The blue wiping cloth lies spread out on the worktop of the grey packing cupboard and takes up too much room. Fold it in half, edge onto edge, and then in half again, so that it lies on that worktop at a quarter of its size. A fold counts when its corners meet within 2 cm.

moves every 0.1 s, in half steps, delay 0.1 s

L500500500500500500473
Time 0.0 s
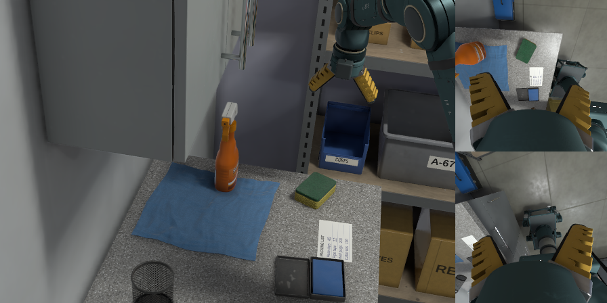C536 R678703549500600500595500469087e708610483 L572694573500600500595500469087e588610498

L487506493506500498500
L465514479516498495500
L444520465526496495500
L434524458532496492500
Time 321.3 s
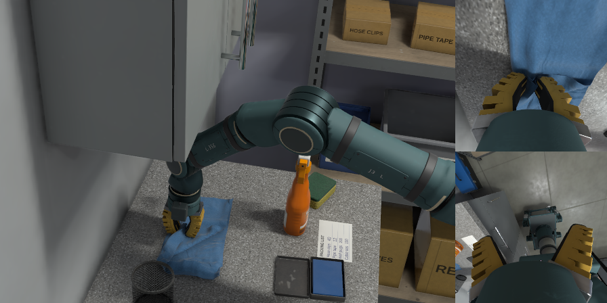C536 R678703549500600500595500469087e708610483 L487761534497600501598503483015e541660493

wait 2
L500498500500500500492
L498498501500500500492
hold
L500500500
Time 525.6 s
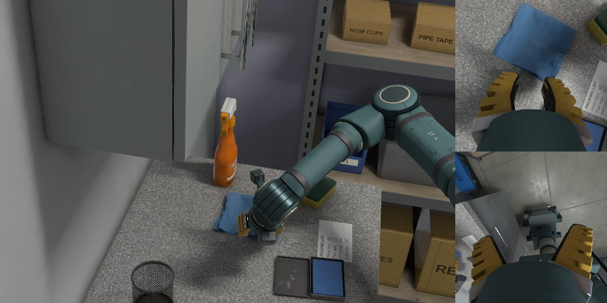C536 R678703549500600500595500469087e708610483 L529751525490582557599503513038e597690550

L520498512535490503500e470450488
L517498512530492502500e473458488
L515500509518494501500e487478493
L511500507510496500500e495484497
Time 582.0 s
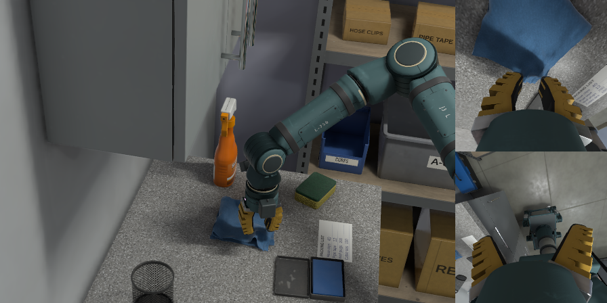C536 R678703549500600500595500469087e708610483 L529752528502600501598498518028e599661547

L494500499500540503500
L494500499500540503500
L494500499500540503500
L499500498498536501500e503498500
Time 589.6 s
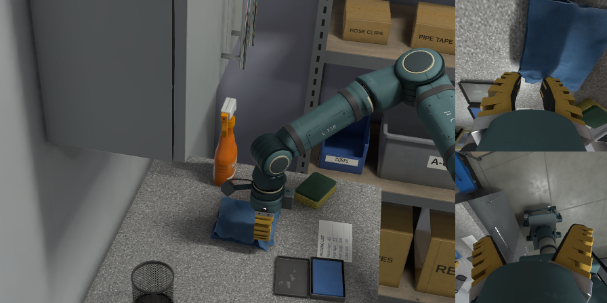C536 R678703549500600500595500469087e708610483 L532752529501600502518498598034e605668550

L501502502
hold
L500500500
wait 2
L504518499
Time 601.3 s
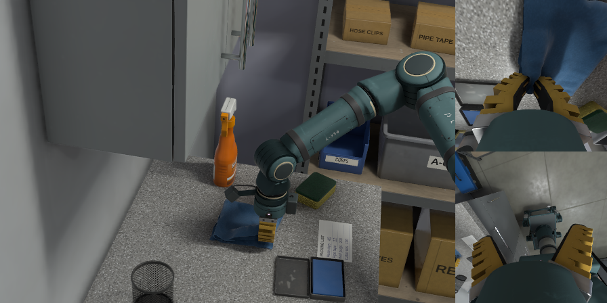C536 R678703549500600500595500469087e708610483 L534756530500600502514498599008e606671551

L510512513499492498500
L503514508
L500506503500498500500
hold
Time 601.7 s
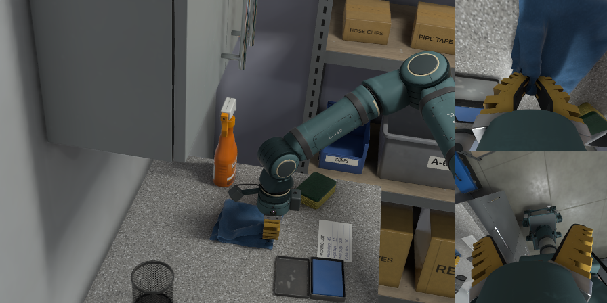C536 R678703549500600500595500469087e708610483 L536757532501600502509498600008e609671551

hold
hold
L498500501500502500500
L496498501
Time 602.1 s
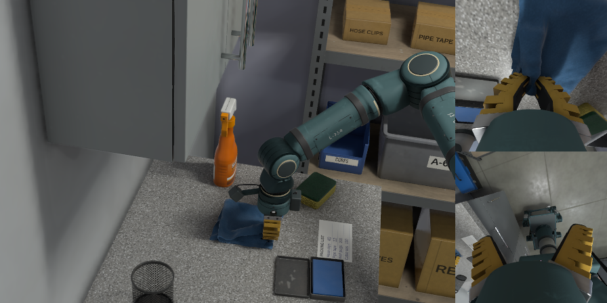C536 R678703549500600500595500469087e708610483 L536757532501600502509498600008e609671551

L493498501500504500500
L491500502500504500500
L491500502500504500500
L493500501500504500500
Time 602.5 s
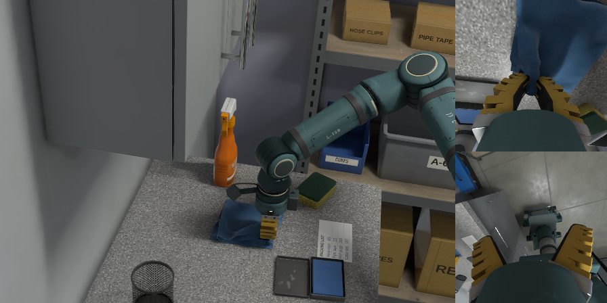C536 R678703549500600500595500469087e708610483 L535757532501600502511498599008e608671551

L496500501500504500500
L497500502
L498500501500502500500
hold
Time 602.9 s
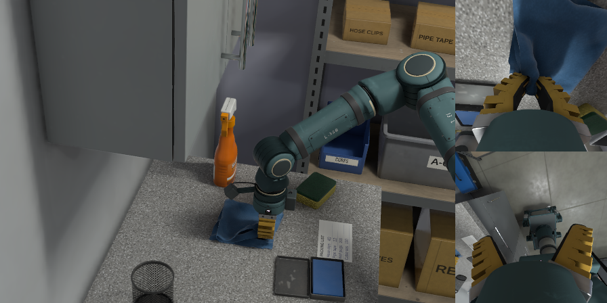C536 R678703549500600500595500469087e708610483 L534757533501600502513498599008e607671551

hold
hold
L500500503
L501500504
L502500506
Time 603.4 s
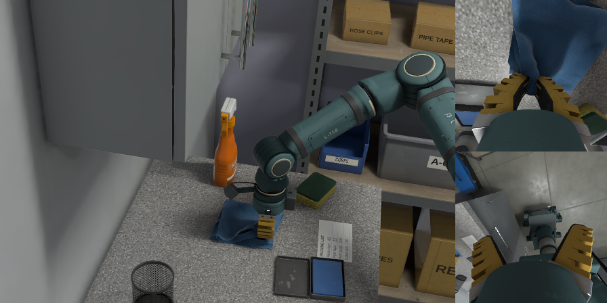C536 R678703549500600500595500469087e708610483 L534757533501600502514498599008e607671551

L502500506
L501502504
hold
hold
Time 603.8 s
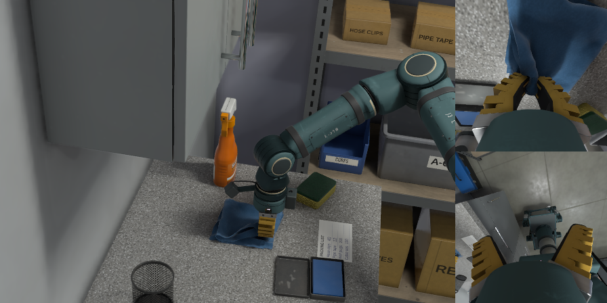C536 R678703549500600500595500469087e708610483 L534757534501600502514498599008e607671551

hold
L499498493e501506502
L499498488503502500500
L496500482
L496502482503502500500
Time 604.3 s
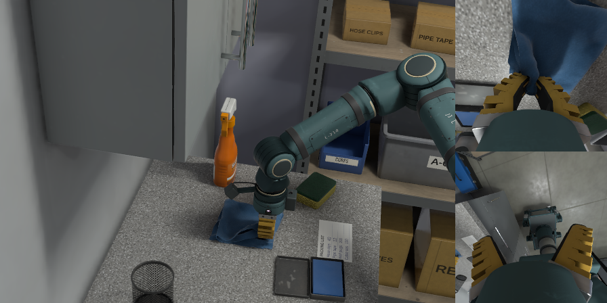C536 R678703549500600500595500469087e708610483 L534757532501600503515497599008e607671551

L496502482502504499500
L499504486502504499500
L499510488503502500500
L499512493503502500500
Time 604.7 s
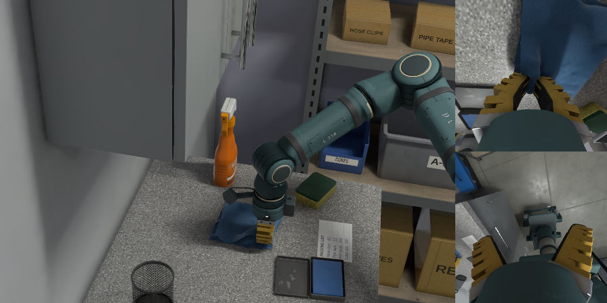C536 R678703549500600500595500469087e708610483 L533758529501600504517496598008e605671550

L499512496
L499512498
L500512500
L500508500
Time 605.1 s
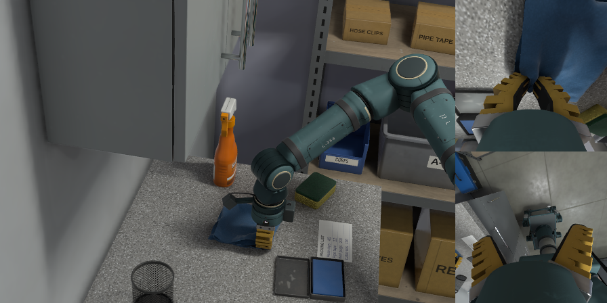C536 R678703549500600500595500469087e708610483 L533760528501600505517495598008e603672550

L500504500
hold
hold
L500500500504500499504
L500500500507500499508
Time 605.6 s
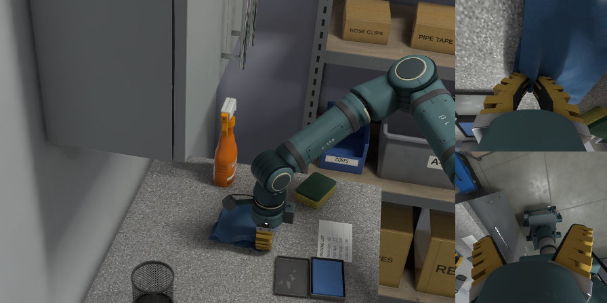C536 R678703549500600500595500469087e708610483 L533761528501600505517494598008e603672550

L500500500509500498500
L500500503509500498506
L501500504506500498500
L501500504506500498504
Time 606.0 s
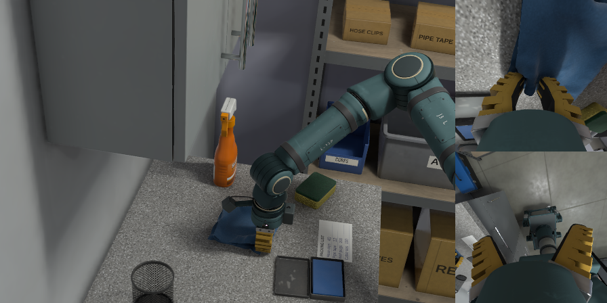C536 R678703549500600500595500469087e708610483 L533761528502599511517488598024e601671549

L501500504507500499500
L501500504507500499504e497502500
L502500506506500498500
L501500507504500499504
